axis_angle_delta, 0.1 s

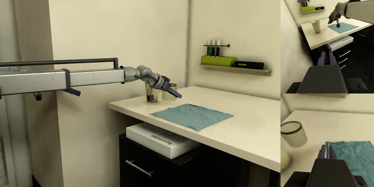R 1038 -378 799, 84 -11 -53, -13 -99 0, 13. L 629 -124 828, 82 -41 -41, -45 -89 0, 13. Camera 149 -1140 1068, 63 74 -22, 76 -65 0

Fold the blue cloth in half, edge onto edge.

right position: -1.7 -1.9 0.7; rotation: -0.18 -0.79 -0.59 2.6; gripper: 3.0
left position: 0.0 0.0 0.0; rotation: -0.87 -0.48 -0.01 0.5; gripper: 3.0
